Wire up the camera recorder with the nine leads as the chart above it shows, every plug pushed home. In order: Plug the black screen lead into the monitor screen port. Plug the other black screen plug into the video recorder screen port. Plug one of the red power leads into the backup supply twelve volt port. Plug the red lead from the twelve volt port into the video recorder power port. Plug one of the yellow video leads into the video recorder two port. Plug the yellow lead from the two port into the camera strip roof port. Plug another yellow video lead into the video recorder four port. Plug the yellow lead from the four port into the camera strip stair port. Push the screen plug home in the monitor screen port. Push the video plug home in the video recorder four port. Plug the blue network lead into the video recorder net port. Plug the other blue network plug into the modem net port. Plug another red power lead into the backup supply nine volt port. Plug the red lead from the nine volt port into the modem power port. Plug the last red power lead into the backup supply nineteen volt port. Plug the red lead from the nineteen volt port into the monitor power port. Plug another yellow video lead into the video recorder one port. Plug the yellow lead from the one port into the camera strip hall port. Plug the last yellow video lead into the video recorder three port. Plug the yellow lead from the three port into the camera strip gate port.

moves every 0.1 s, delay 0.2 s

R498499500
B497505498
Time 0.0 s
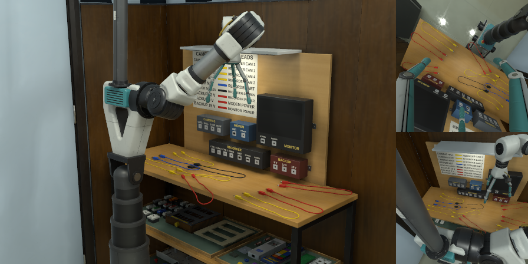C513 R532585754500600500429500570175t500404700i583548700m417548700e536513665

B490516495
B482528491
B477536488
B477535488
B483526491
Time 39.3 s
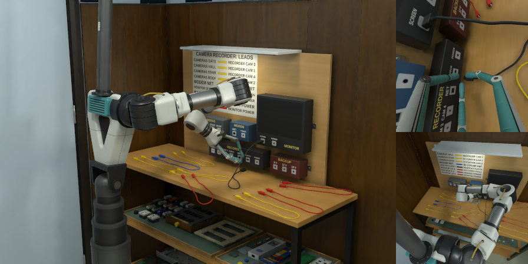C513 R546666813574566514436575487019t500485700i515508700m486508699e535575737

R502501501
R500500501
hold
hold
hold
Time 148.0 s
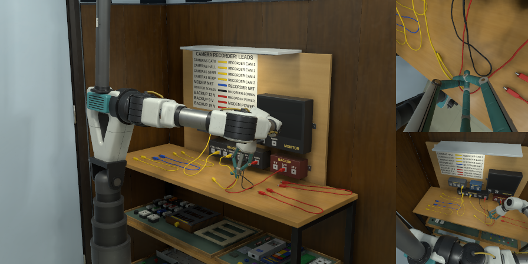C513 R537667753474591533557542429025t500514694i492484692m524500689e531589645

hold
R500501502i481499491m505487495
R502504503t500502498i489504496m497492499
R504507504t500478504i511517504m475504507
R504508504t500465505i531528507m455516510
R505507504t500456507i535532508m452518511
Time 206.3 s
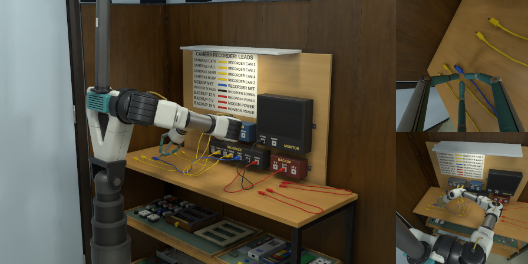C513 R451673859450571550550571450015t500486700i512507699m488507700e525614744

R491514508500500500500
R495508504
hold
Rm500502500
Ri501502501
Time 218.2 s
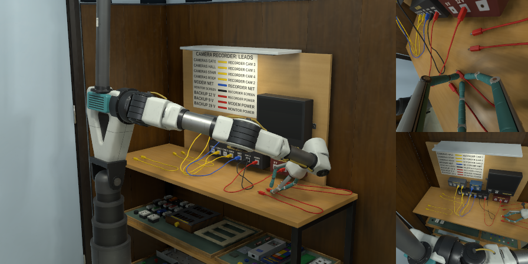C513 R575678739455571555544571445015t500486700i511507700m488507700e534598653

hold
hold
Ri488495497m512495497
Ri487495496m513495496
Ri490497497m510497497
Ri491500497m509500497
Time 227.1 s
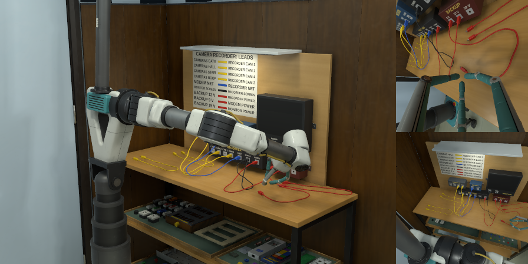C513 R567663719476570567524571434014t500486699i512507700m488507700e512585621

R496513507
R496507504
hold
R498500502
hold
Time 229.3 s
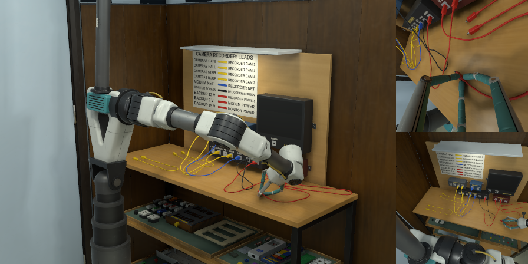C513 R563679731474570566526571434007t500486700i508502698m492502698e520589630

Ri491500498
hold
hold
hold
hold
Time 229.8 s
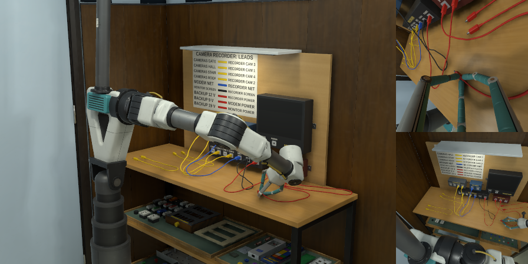C513 R563679731474570566526571434007t500486700i507502699m492503699e520589629

hold
R498489500
R497479501500501500500
R492466503500504500500
R487458506500507500500
R479451511500512500500
R471448517500516500500
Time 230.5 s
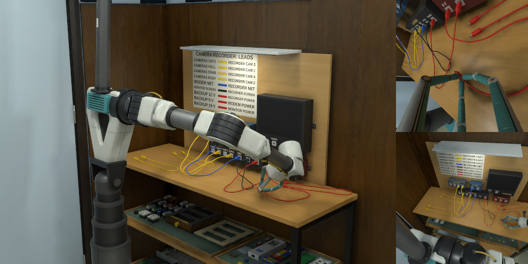C513 R562673731475570567525571434007t500486700i507503699m492503699e518587627

R465450525501520500500e471495475
R462455530501522500500e475498481
R463462535501523500500
R464468538500523501500
R467474540500522501500
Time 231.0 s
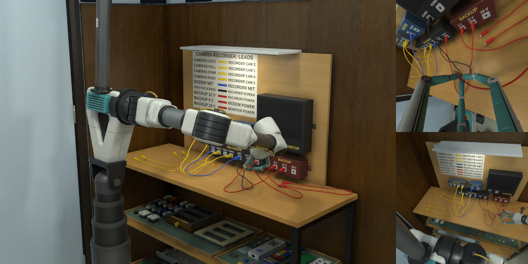C513 R550651741496571571505571430007t500486700i507503699m492503699e505583616

R469478541500521501500
R473482543501521501500
R476484544500521501500
R479486548500522501500
R482488552500523500500
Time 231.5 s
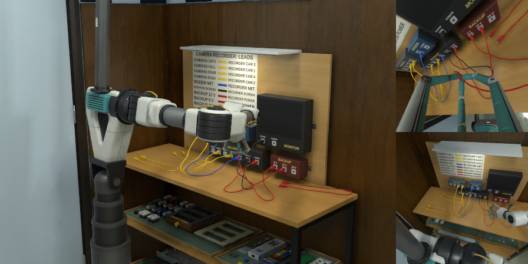C513 R539641757517571569484571431007t500486700i507503699m492503699e511582621

R485489557500524500500e560506590
R489491562501525500500e556504607
R493492565501524500500e545502614
R498496566500522500500e532503610
R504497562500517499500e517503594
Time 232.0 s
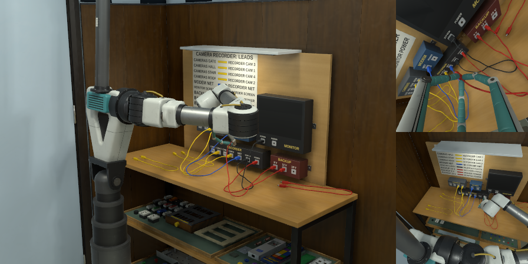C513 R533637783540571558459571442007t500486700i507503699m492503699e540585665

R509500554500512499500e507504571
R513500543500507499500e502503546
R515501531
R513501521
R509500513
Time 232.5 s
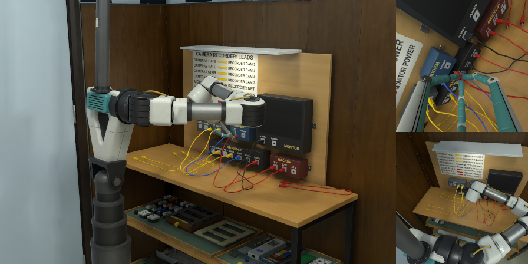C513 R538636807552571548448571452007t500486700i507503699m492503699e545586696

R505500507
hold
R500499501
hold
hold
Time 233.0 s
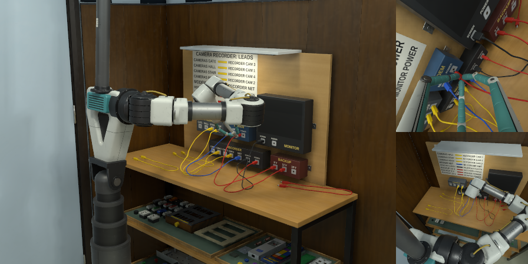C513 R542637812552571548448571452007t500486700i507503699m492503699e545587698

R498499501500501500500
R500499502497502503500
R501500504495502506500
R501499504495502506500
R500499503
R502498504498500501500
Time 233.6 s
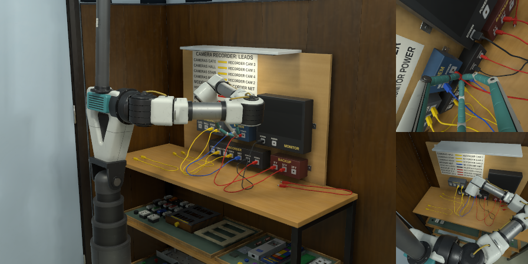C513 R542638813549575544443566450007t500486700i507503699m492503699e544586701

R505498506500500500500
R509496509503499496500
R510495511506499493500
R511494511506499493500
R512495511i491494497m508494497
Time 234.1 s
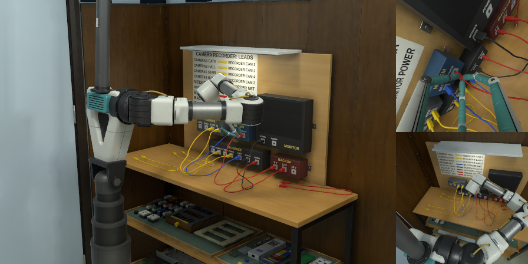C513 R544637815550575544444567451009t500486700i507506699m492506699e544586702

R511497510i491490497m508491497
Ri493492498m509491497
Rm507493498
hold
Ri492490497m506491498
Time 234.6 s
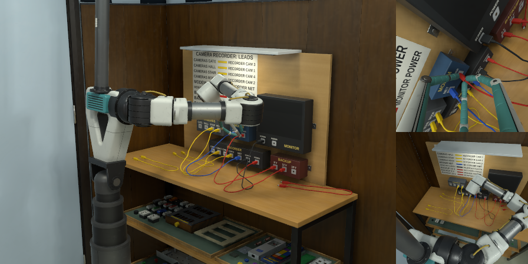C513 R546636817552571547447570452017t500486700i508514700m492513699e544587702

hold
hold
R501501502i496495499m503495499
R498502499i500500501m500500501
R495503496t500499500i501500500m499500500
R492502493t500498500i501501500m498501500
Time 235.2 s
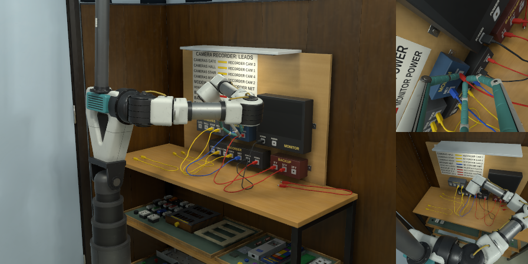C513 R546636817552571547447570453018t500486700i508514700m492514699e544587702

R487495488t500497500i502502500m498502500e500495492
R481485483t500497500i503502500m497502500
R474477477500498500500t500492500i509501500m491500500
R470477470500496500500t500488500i513501499m486501500
R479484459500492500500t500484500i516502499m484503500
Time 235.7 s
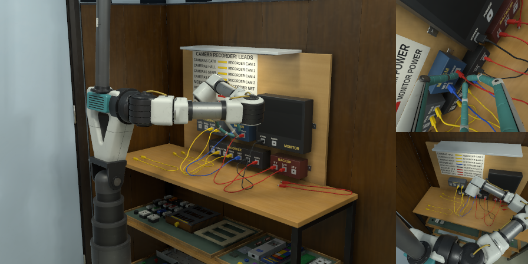C513 R542634812553570548448571453025t500482700i512516700m489516700e545586699

R493494449500490499500i512502500m488503500
R513505444501488500500i507502500
R528512444501486500500
R537518445501485500500i501500500
R540518447501484499500
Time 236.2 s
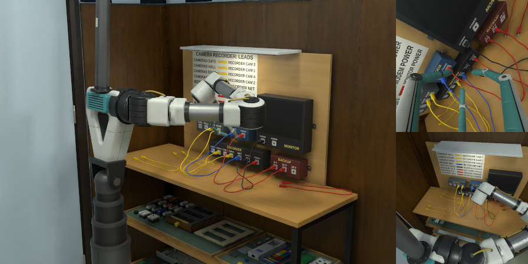C513 R540631790545569556456572446058t500465700i530518700m470518700e541585668

R542519449501483499500
R543519451502482499500
R543519453502483500500
R544517454502483499500
R544517456502484499500
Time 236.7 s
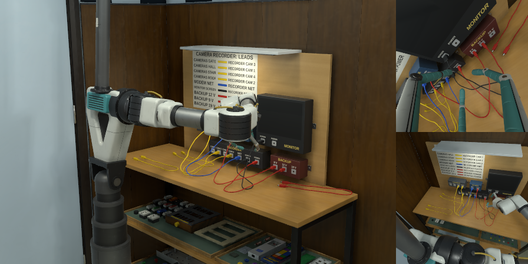C513 R556640770530569566470573438058t500465700i531518700m470518700e526585637

R545518457503484498500
R546519458503484498500
R548521458502484498500
R549521460502483498500
R551522463502484499500
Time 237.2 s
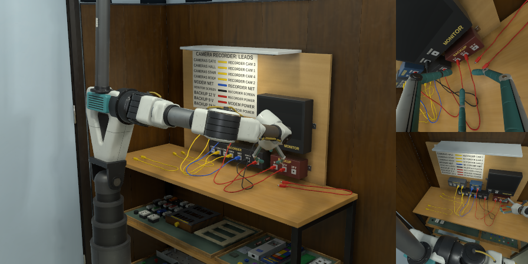C513 R578650749512567573488574434058t500465700i531518700m470518700e516584625

R554523472503485499500
R557524485502486499500e536522546
R554524505502488498500e541525559
R549520526501490498500
R539518538500493498500
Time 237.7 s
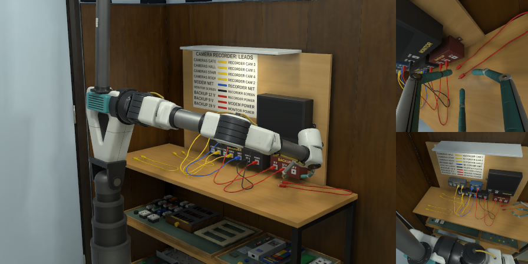C513 R601661738495564577503577436058t500465700i531518700m470518700e528592640

R530517541
R522514535
R515512528
R509512520
R504515515
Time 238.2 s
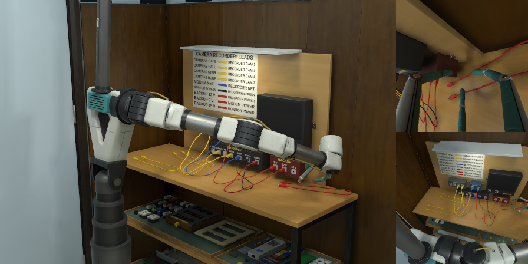C513 R615669754490564576508577437058t500465700i531518700m470518700e539601667

R500516509
R499514505
R498509503
hold
hold
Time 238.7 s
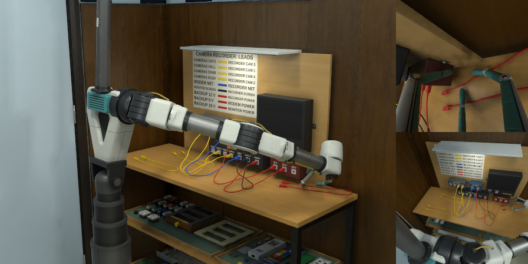C513 R617676758491564576508577436058t500465700i531518700m470518700e540606674

Ri500501500
Rm499501500
hold
R496499499m499502500
R494499497
R491499494i500502500
R489499491m498503501
R486499489500499500500i500503500
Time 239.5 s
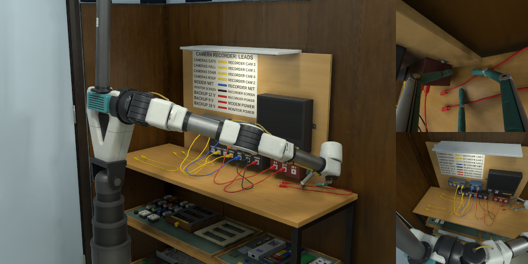C513 R616676758491564576508577436056t500465700i531516700m470516699e539606672

R484499486500498500500
R481499484499496500500i500503500m498504500
R479499481497493500500
R476499479494491499500
R475499477492490499500e498487488
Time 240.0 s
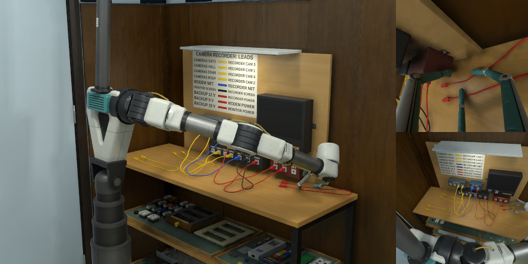C513 R611676753490564576510577437057t500465700i531517699m470517699e538604664

R473499475491489498500m498504501
R472499474490488498500i499503500
R471500474491488498500m497504501
R471500473492488498500m497505501
R471500473494488498500
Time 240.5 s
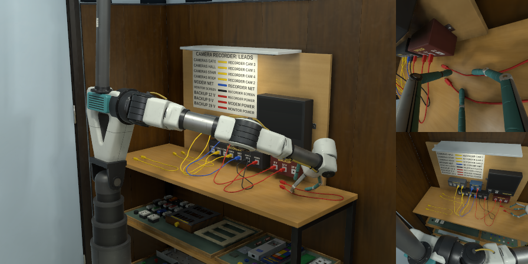C513 R600676741480573565523568430057t500465700i531518699m470517699e535596654

R472500473497489499500m496505501
R474501475498492500500
R477501477m496506501
R479501481m495506501
R482501485500499501500i499503501
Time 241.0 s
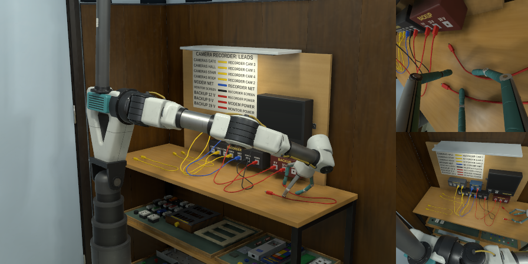C513 R588676730473578557535563431057t500465700i531518699m471517699e531593645

R485501488
R489501492
R494497496m495506502
R499492501
R504486506502502501500
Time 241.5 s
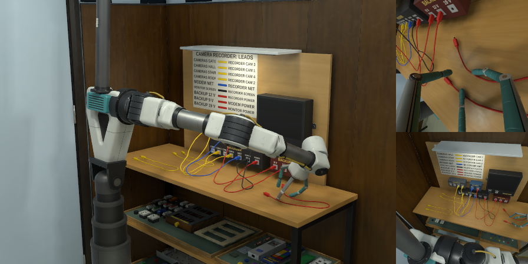C513 R582676724472577557535563431058t500465700i531518700m470518699e528592640

R507482511506504503500i500499500
R507483513508505503500i501497500m502497499
R506488512507505503500m503495499
R504493509m503496499
R501497505502502501500
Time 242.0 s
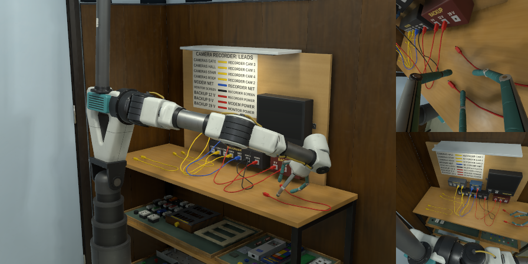C513 R584670728472573563530568434061t500465700i531519700m467521700e528592641

hold
hold
hold
R500497507500504500500t500504500i496498500m503498500
R501497514500509500500t500509500i491495500m508495500
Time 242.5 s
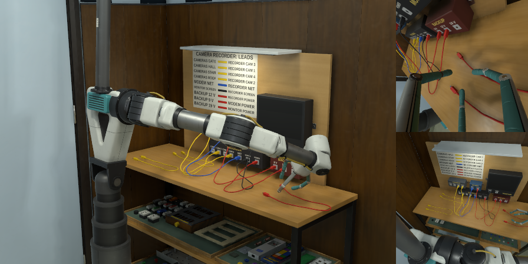C513 R585670730473571565528571435059t500465700i531518700m469518700e528592641

R501498520501513500500t500512500i489493500m511494500
R500500522501515500500t500512500i488493500m511494500
R500501518500513500500t500512500i489494500m511494500
R500502513500509500500t500504499i495497498m505497498
R500501507t500511496i485492494m515491494
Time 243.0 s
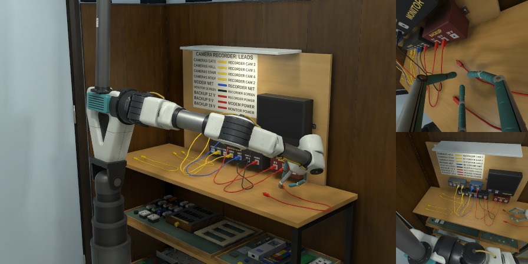C513 R587670737483570569517571432029t500480700i518510700m481511700e527592639

R499500504t500503500i498499500m503498500
R498499502500501499500t500507499i492495498m508495498
Rt500496502i505503503m495503503
Rt500497501m497502502
hold
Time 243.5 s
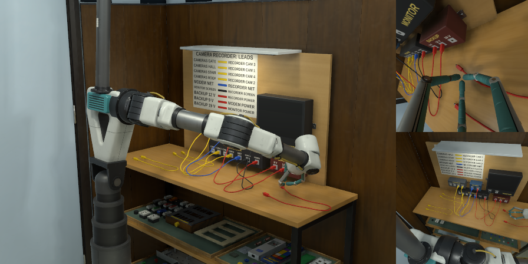C513 R588671740487571570513571431004t500490698i506504697m493504697e527592638

hold
R498503510
R498507519500499501500
R498513525e513507521
R499516524
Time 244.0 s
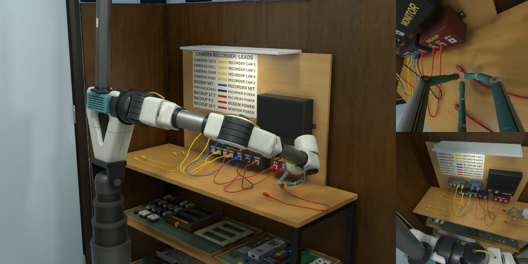C513 R587672743487570570513571431014t500486699i511507700m489507700e528592640

R499515518
R498513512
hold
R498502502
hold
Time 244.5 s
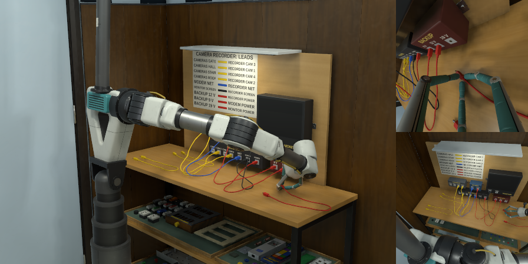C513 R587678750486570570513571431012t500486699i511505699m489505699e531595646

Ri502502501
Ri502503501m499503501
hold
Ri499500500m501500500
Ri487495496m513495496
hold
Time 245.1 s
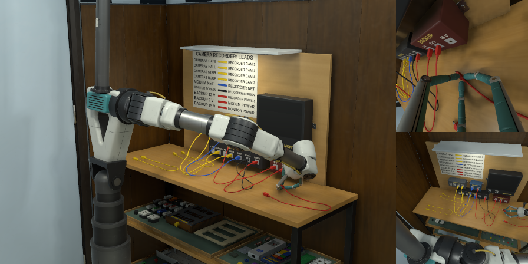C513 R587678750486570570513571431012t500486699i511505699m489505699e531595646

Ri491497497m509497497
Ri492500498m508499498
hold
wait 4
R498490500500504500500
R497481499500508500500
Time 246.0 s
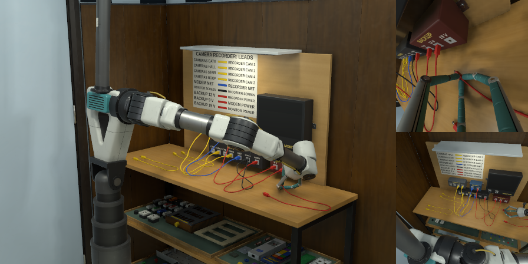C513 R587679750486570570513571431007t500486699i508502698m492502698e531595646

R495474499500514500500
R493473499500519500500
R491475499500522500500
R490477498500522500500
R488479498500522500500
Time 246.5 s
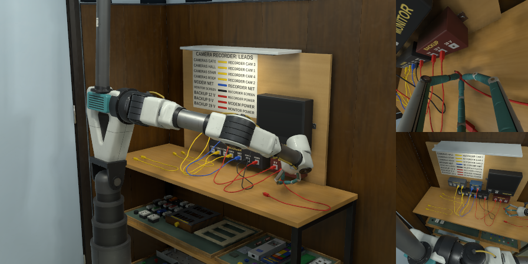C513 R587671750499571571500571429007t500486699i508503698m492503699e526590637

R487482498500523500500
R485486500500523500500
R485491503500523501500
R491497508500523501500
R499502513500523501500
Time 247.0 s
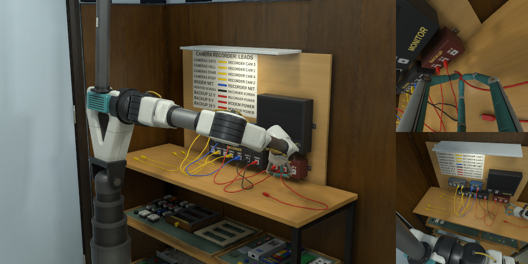C513 R584664748522571567478571433007t500486699i508503699m492503699e520586629

R506504517500523500500
R511503519500523500500
R515501519499520500500
R515501518499516500500
R512500514500510500500
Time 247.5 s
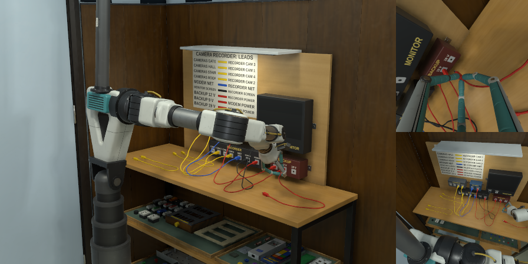C513 R586665754544571555455571446007t500486699i508503699m492503699e525587636

R508500509
R504499505
hold
R499499501499500499500
hold
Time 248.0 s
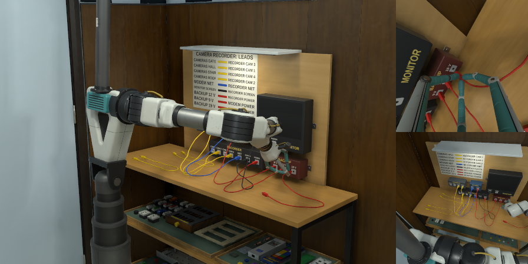C513 R592666758550571550448571451007t500486699i508503699m492503699e529588641

hold
hold
R499499502499502501500
R500499502499504501500
R500499502499504501500
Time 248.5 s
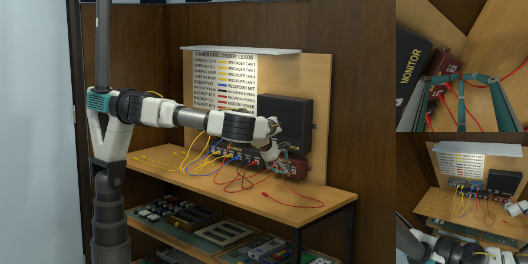C513 R592666759551571549448570451007t500486699i508503699m492503699e529588642

R500499501499503501500
R502498504e504496505
R505497507e505498508
R509495511501500499500e506499510
R511495511502499498500
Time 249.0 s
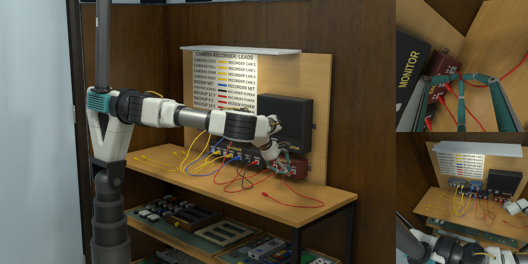C513 R593666759552572546445569452007t500486699i508503699m492503699e531588644

R512493512
R512493512i492494497m507493497
R510494512501500498500i492491497m506489497
Ri491492497m506492498
hold
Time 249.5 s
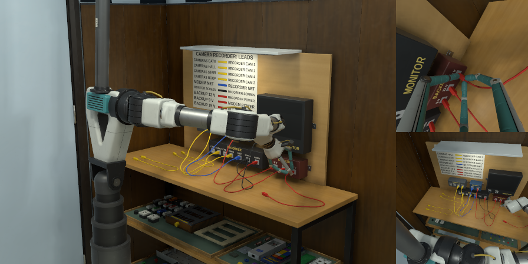C513 R597665763552572547446570453014t500486699i509510699m493511699e533588648

Ri493492498
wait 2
R501499503i496495499m504495499
R498501500i500499500m500499500
R495502497t500501500
R492501493
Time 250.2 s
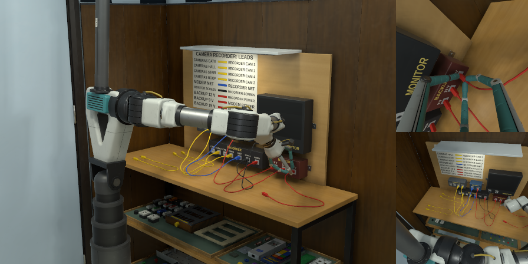C513 R597664763552571547447570453017t500486699i508513700m492514699e533588648

R488495488501498500500i499500500m501500500
R484488483500495500500m501501500
R482484477500489500500
R481485473500483500500i502498500m498497500
R483487472500479500500i503496500m497495500
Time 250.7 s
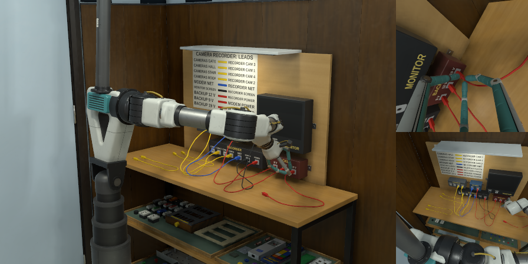C513 R593663759551571549449571451016t500487699i508512700m492513699e528587640

R485489472500478500500i503496500m497495500
R488491474501478500500t500499500i502497500
R491494474501478500500
R492495475501477499500m500499500
R492497475501477499500
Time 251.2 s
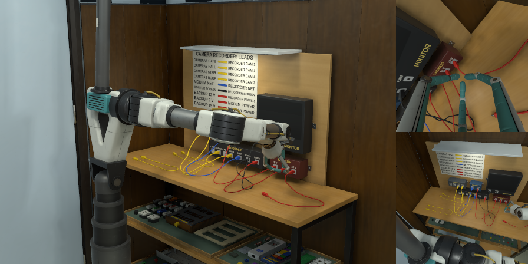C513 R585659747533571562466570437014t500486699i511507700m489508700e517585626

R492497477501477499500m500499500
R492498477501477500500
R492498477500477500500
R493500477500477500500
R493501477500477499500
